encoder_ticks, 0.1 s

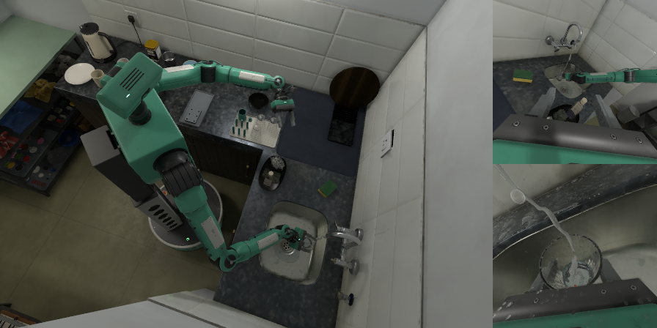R joints -5 46 -14 72 -23 -38 -72, 509 -704 786, 57 -63 -53, -80 -56 -20, 67. L joints 71 6 -71 58 -49 65 -58, 649 -174 1176, -31 -88 -34, -93 22 30, 69. Torso joints 805. Base. Camera 64 -646 2223, 26 34 -91, 84 -54 4
1995,2567,1892,2862,1790,1619,1227,67,2851,2119,1240,2710,1488,2785,1389,69,805,0,0,2048

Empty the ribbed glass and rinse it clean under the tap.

1994,2567,1893,2864,1790,1619,1227,57,2851,2119,1240,2710,1488,2785,1389,69,805,0,0,2048
